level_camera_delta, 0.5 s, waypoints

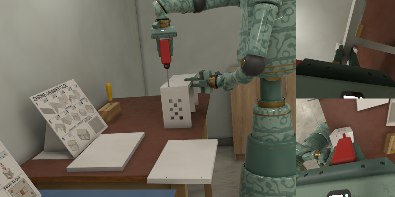R 65 143 1615, -1 100 0, -98 -1 20, 42. L 163 305 1734, -89 0 46, 1 100 2, 17. Base. Camera 1297, -2 21 98, 99 11 0

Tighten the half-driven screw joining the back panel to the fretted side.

R499517501500502499490 L497499500504498501483 B500500500
